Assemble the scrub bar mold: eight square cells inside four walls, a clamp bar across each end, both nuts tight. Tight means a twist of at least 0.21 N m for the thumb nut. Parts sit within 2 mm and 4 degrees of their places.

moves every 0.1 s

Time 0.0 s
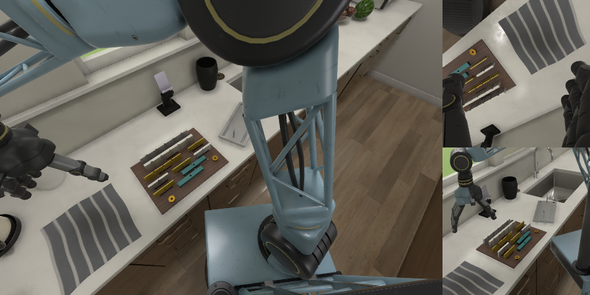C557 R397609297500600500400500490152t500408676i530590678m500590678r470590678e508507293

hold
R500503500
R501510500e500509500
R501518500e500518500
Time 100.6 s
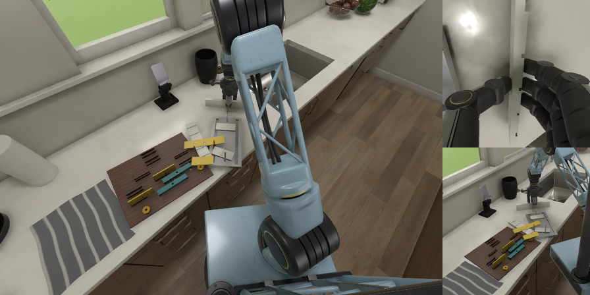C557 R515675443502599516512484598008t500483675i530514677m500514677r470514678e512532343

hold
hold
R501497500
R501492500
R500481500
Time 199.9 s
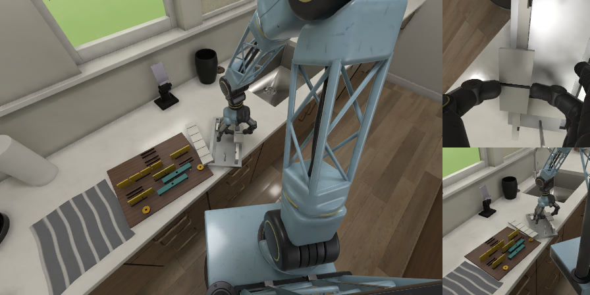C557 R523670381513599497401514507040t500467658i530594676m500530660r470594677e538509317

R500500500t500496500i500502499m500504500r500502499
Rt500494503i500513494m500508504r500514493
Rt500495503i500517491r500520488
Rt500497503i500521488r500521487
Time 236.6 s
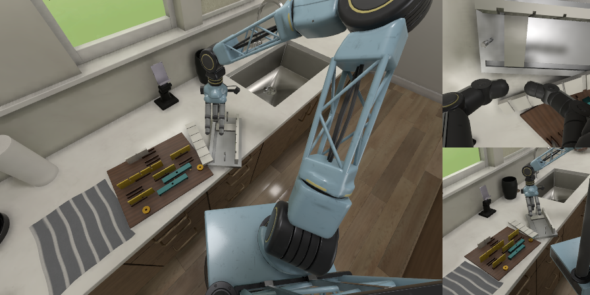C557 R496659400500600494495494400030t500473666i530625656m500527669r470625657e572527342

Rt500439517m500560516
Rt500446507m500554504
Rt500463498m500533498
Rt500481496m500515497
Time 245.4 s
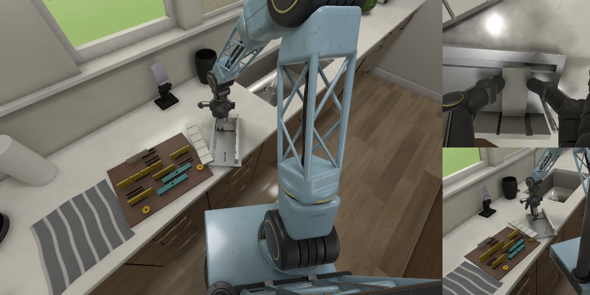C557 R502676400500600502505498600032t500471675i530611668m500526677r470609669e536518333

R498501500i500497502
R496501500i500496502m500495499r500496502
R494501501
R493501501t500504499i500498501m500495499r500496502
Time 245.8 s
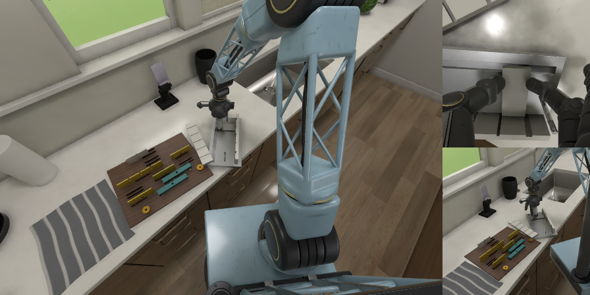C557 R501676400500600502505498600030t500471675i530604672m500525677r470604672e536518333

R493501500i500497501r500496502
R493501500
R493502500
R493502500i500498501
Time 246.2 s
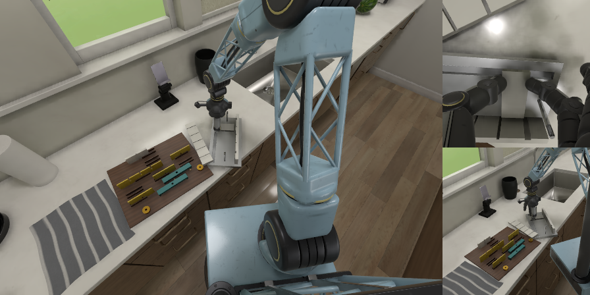C557 R498676400501600502505498600027t500473675i530601673m500524677r470600674e534519333

R493502500
R493502500
R493502500
R493502500
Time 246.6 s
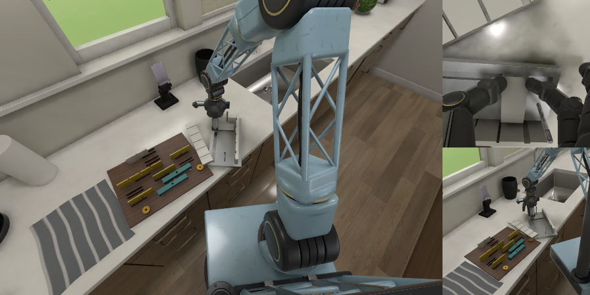C557 R496676401501600502505498600027t500474674i530600674m500524677r470600674e533519333

R493501500
R493501500
R494500500
R494500500t500499500i500502499m500500501r500502499
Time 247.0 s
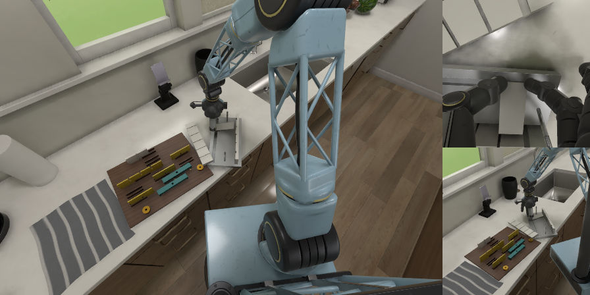C557 R493676401501600502505498600024t500475674i530600674m500522676r470600674e532520334

R495500501t500499501i500506497m500501501r500505497
R497500500t500497502i500521487m500504502r500521486
R499500500i500520487
Rt500499501i500516489r500516489
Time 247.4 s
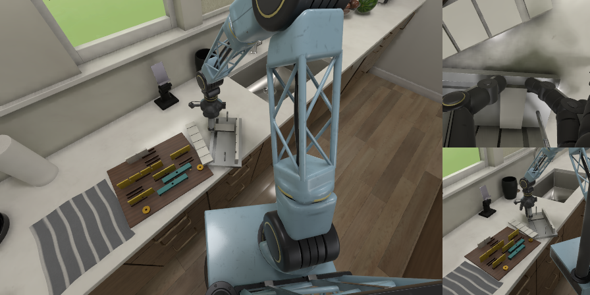C557 R492676401501600502505498600029t500472676i530616664m500524678r470615664e531520334

Ri500509493r500509493
Rm500501500
R500498500
R500493500r500501499
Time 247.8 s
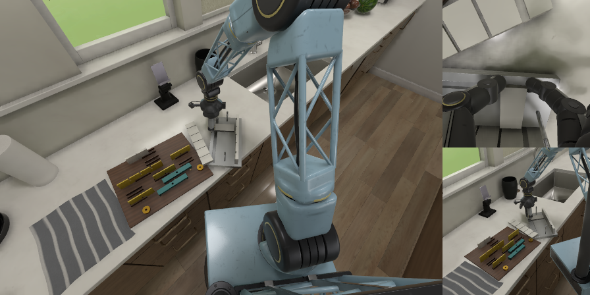C557 R492676401500600502505498600030t500472676i530624658m500525678r470624658e531520334

R500489500
R500487500
R500490499
R500495500
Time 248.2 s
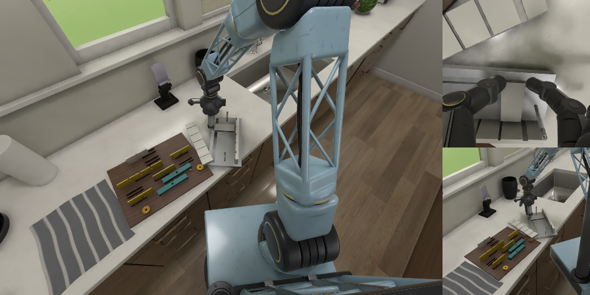C557 R492672401500600503505497600030t500472676i530625657m500525678r470624657e532518331

hold
R500500500
hold
hold
Rt500492503m500508503
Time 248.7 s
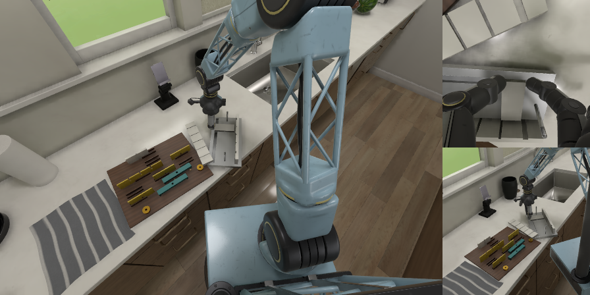C557 R492671401500600502505498600030t500472676i530625657m500526678r470624657e532518331

Rt500472507m500528506
Rt500452505m500540505
Rt500445498m500552498
Rt500457494m500535496
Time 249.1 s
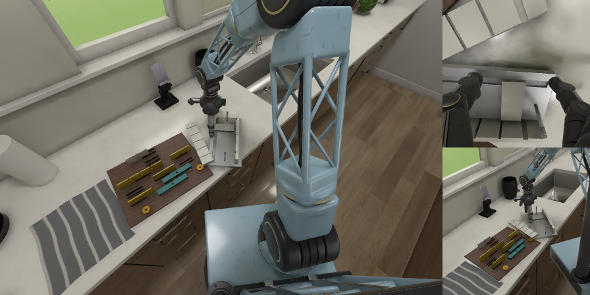C557 R492671401500600502505498600123t500426682i530625657m500572683r470624657e532518331

Rt500476494m500523495
Rt500489496m500513496
Rt500494498
Rt500498498m500502498
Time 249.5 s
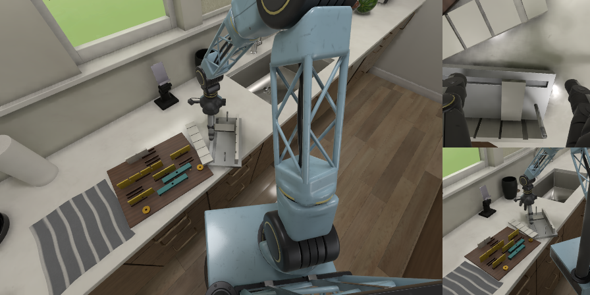C557 R492671401500600502505498600152t500409677i530625657m500589678r470624657e532518331

Rt500502499m500495500
Rt500507499m500491500
Rt500509499m500490500
Rt500510500m500490500
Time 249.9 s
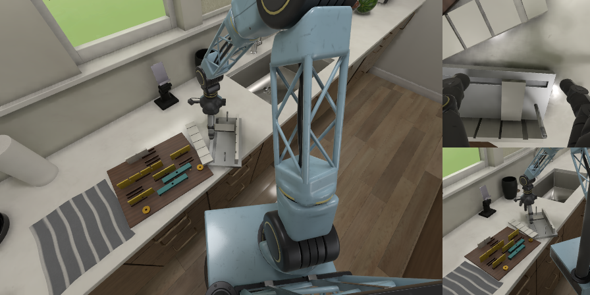C557 R492671401500600502505498600139t500417676i530625657m500579678r470624657e532518331

Rt500510500m500490500
Rt500508500m500489500
Rt500507500m500489500
Rt500506500m500489500
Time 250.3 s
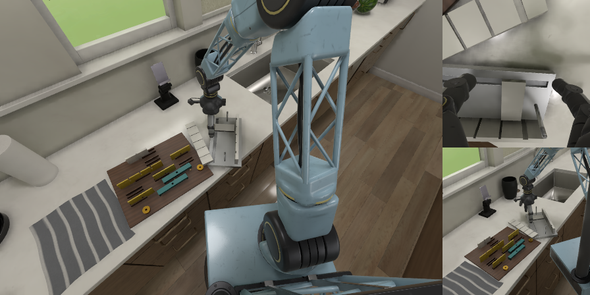C557 R492671401500600502505498600117t500426676i530625657m500566678r470624657e532518331

Rt500507500m500489500
Rt500507500m500489500
Rt500508500m500489500
Rt500509500m500489500
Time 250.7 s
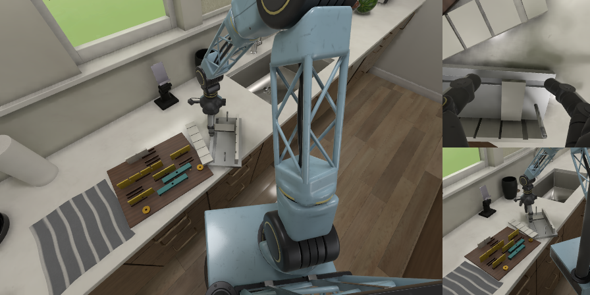C557 R492671401500600502505498600096t500434677i530625657m500553678r470624657e532518331

Rt500509499m500488495
Rt500509499m500488490
Rt500509499m500489485
Rt500509500m500496493
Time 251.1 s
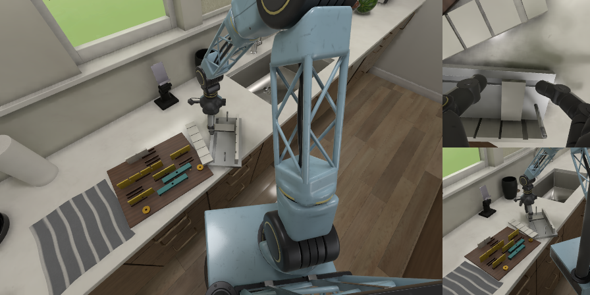C557 R492671401500600502505498600071t500443676i530625657m500538667r470624657e532518331

Rt500510499m500496492
Rt500510495
Rt500511490
Rt500511485
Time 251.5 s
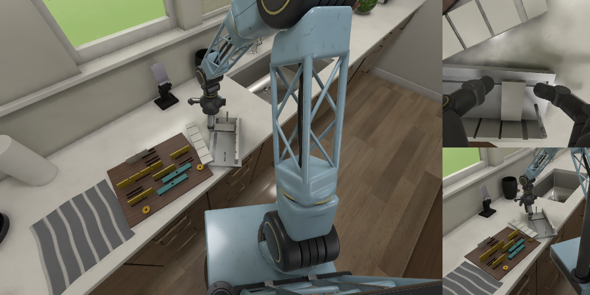C557 R492671401500600502505498600056t500456670i530625657m500535661r470624657e532518331

Rt500509493i500499501m500498499
Rt500503502i500494505m500495498r500495504
Rt500497502i500501500m500500499r500500499
Rt500500495m500502500r500501499
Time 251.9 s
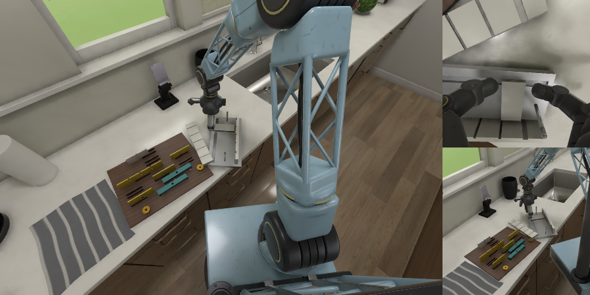C557 R492671401500600502505498600049t500461666i530622659m500533660r470622659e532518331

Rt500502492m500503501
R501500500t500502494
hold
R502500500
R503500500
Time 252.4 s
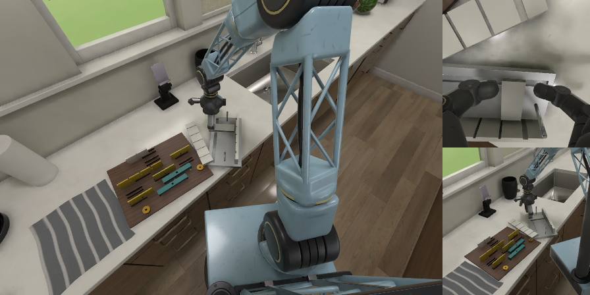C557 R492671401500600502505498600048t500463658i530625657m500535661r470625657e532518331

R504500499
R504500499
R504500500500501500500
R504500500
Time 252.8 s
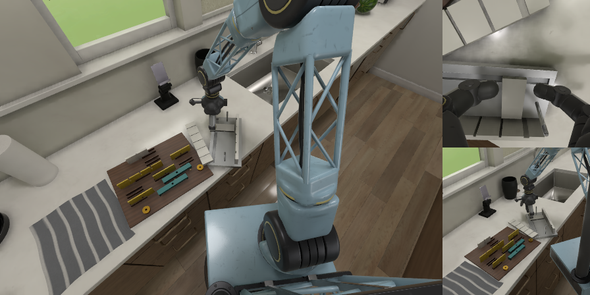C557 R493672400500600502505498600048t500463658i530625657m500535661r470625657e533517331

R504500500
R504500499
R504500500
R504500500
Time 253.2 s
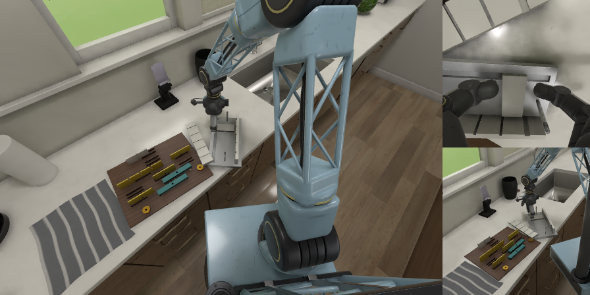C557 R495672400500600502505498600048t500463658i530625657m500535661r470625657e533517331

R504500500
R504500499
R504500499499501500500
R504500499
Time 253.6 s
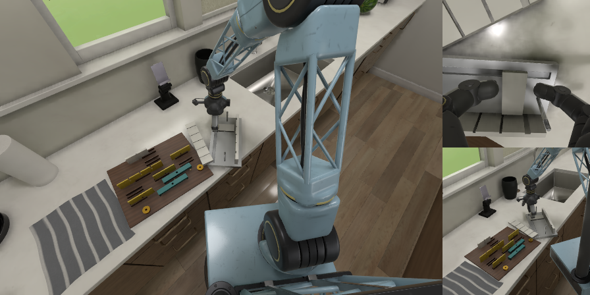C557 R497672400500600502506498600048t500463658i530625657m500535661r470625657e534517330

R504500500
R504500499
R504500499
R504500499
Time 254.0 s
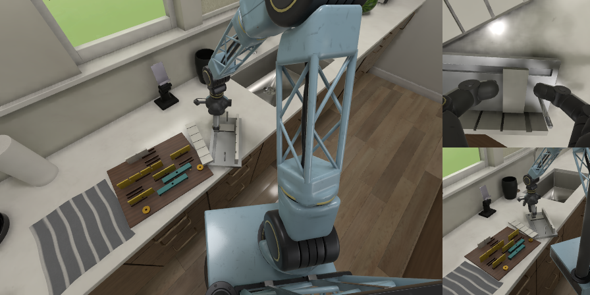C557 R498672400500600501506499600048t500463658i530625657m500535661r470625657e535517330

R504500500
R504500500
R504501500500501500500
R503501499
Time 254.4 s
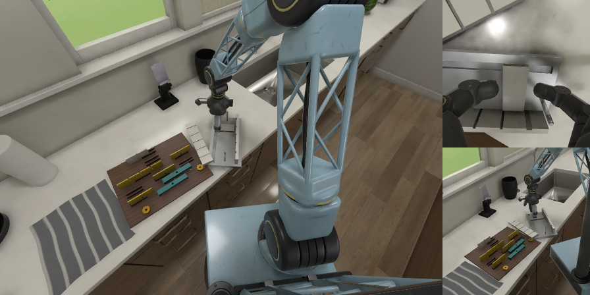C557 R500672400500600501507499600048t500463658i530625657m500535661r470625657e536517330

R503500499
hold
hold
hold
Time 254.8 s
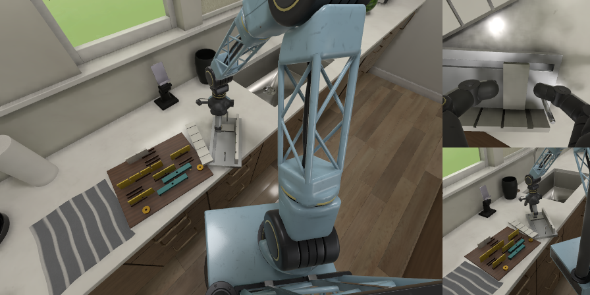C557 R500672399500600501507499600048t500463658i530625657m500535661r470625657e536516330

R500503500
R501507500
R502512500499500500500
R502515501
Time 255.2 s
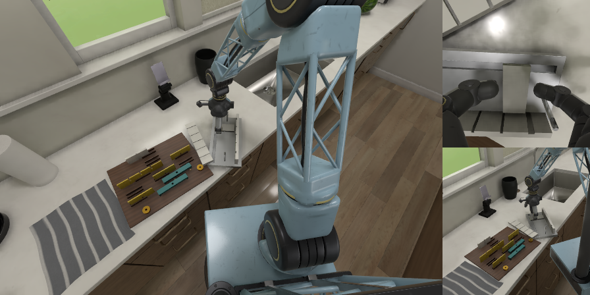C557 R501675399500600501507499600048t500463658i530625657m500535661r470625657e536518332

R502513501
R501509500
R500504499
hold
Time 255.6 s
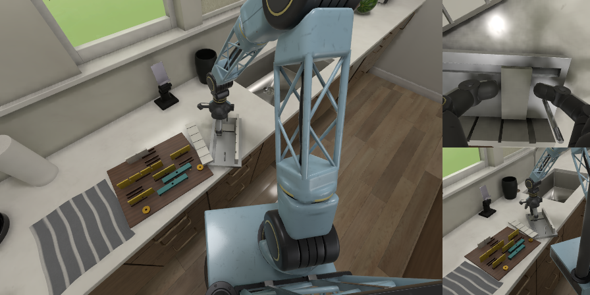C557 R501679399500600501507499600048t500463658i530625657m500535661r470625657e535520334

R500500500
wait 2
R500501500
R500503500
R500506500
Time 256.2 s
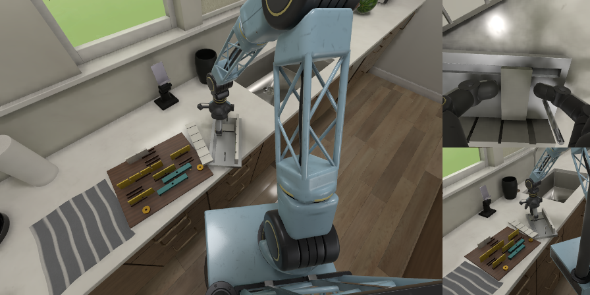C557 R501679399500600501507499600048t500463658i530625657m500535661r470625657e535520335

R500506500
R500506500
R500506500
R500506500
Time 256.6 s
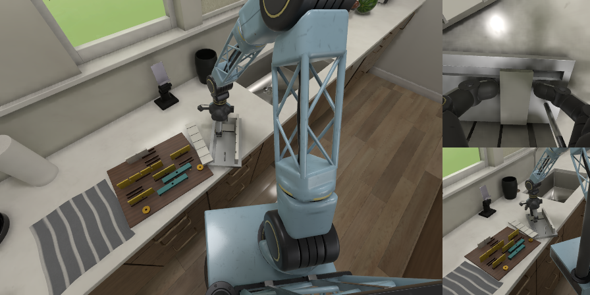C557 R501682399500600501507499600048t500463658i530625657m500535661r470625657e534521336

R500500500
hold
hold
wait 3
R500499500
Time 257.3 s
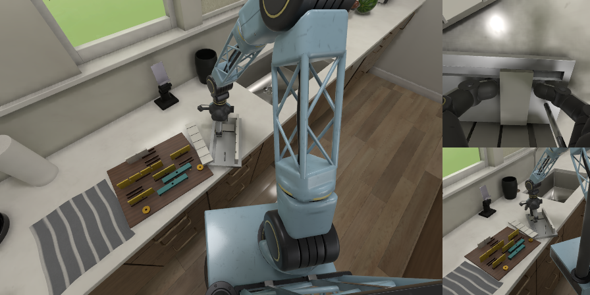C557 R501682399500600501507499600049t500463658i530625657m500535661r470625657e534521336

R500498500
R500497500
hold
hold
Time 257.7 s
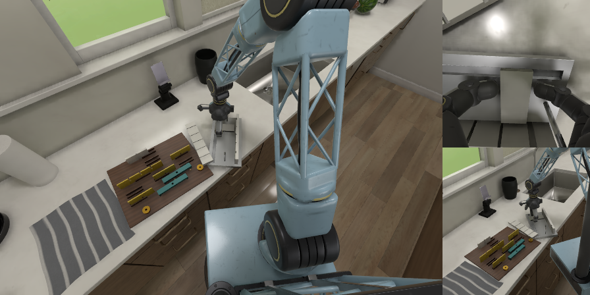C557 R501681399500600501507499600049t500463658i530625657m500535661r470625657e534521336

hold
R500499500t500502499m500496499
Rt500506499m500493499
Rt500509500m500490500
Rt500510500m500495500
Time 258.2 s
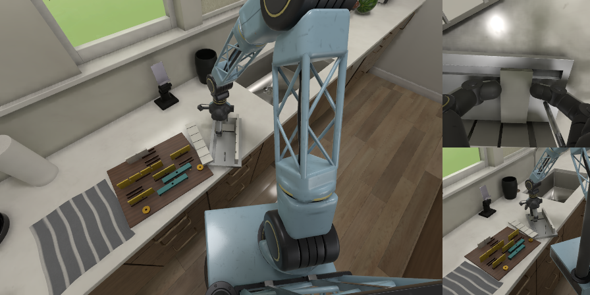C557 R501681399500600501507499600038t500468658i530625657m500529660r470625657e534520336

Rt500506500m500495500
Rt500502499i500499501m500497498r500499501
Rt500502498i500494505m500493497r500494505
Rt500503498i500493506r500493506
Rt500503498i500492506r500492506
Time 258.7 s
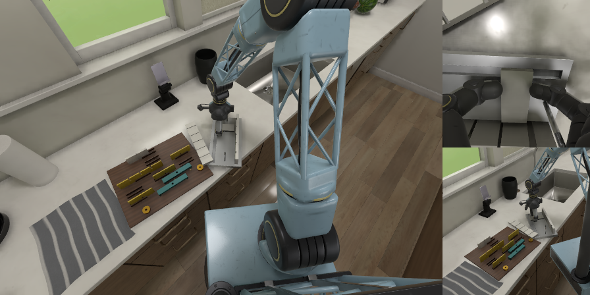C557 R501680400500600501507499600037t500469658i530621660m500529660r470621660e534520335

Rt500504498i500492506r500492506
Ri500492506r500492506
Ri500492505r500492505
Ri500492505r500492505
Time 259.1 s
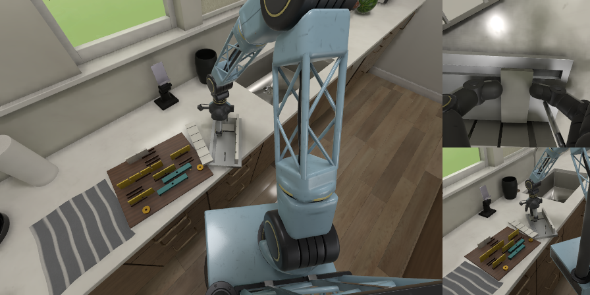C557 R501680400500600501507499600037t500469658i530611667m500529660r470611667e534520335

Ri500492505r500492505
Ri500492505r500492505
R500499500i500492505r500492505
Ri500491504r500492504
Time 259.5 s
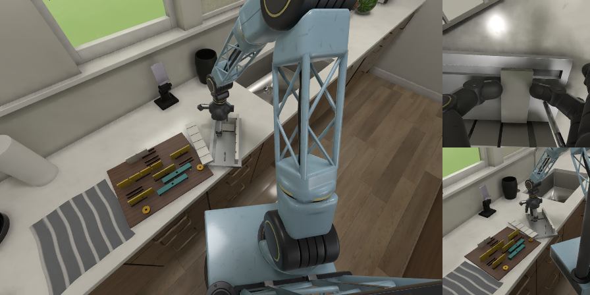C557 R501680399500600501507499600037t500469658i530602673m500529660r470602673e534520335

R500498500
R499498500
R497498500i500498501r500496502
R496499500
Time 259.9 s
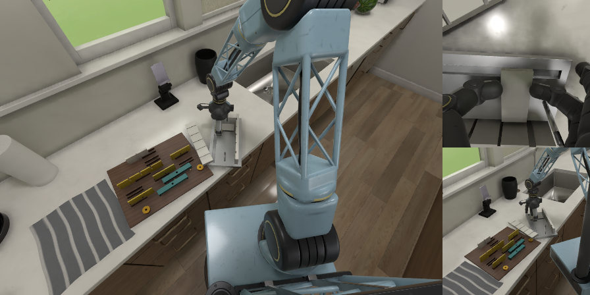C557 R500680400500600501507499600037t500469658i530595675m500529660r470597675e534520335

R495500500
R495500500
R495500500
hold
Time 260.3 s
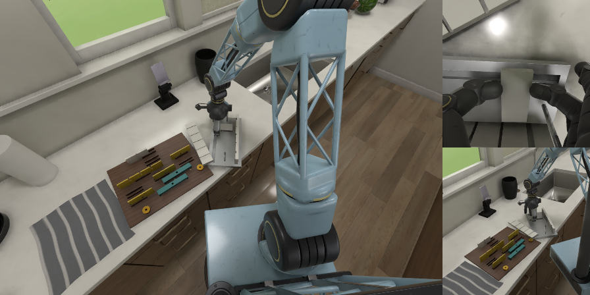C557 R499680400500600501507499600037t500469658i530595676m500529660r470594677e533520335

R499500500
hold
hold
R499500499
hold
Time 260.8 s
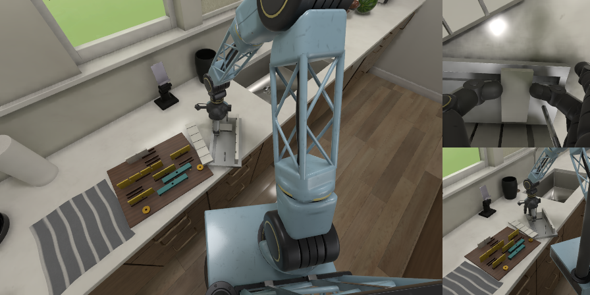C557 R498680400500600501507499600037t500469658i530595676m500529660r470594677e533521335

R496499500
R494499501
R491500501
R491500500
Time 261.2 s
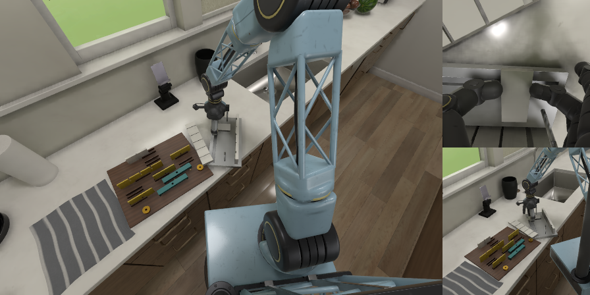C557 R495680400500600501507499600037t500469658i530595676m500529660r470594677e532521336

R490500500
R489499501
R488500501
R489500501
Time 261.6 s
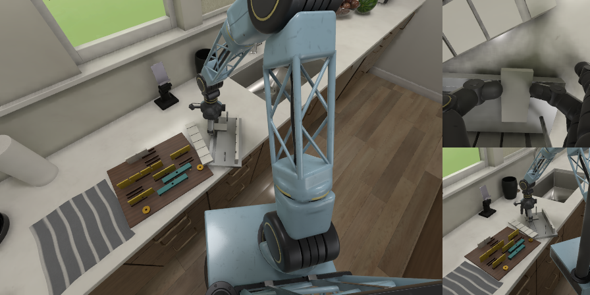C557 R491680400501600501507499600037t500469658i530595676m500529660r470594677e529522336

R490500500
R490499500
R492500500
R494502501
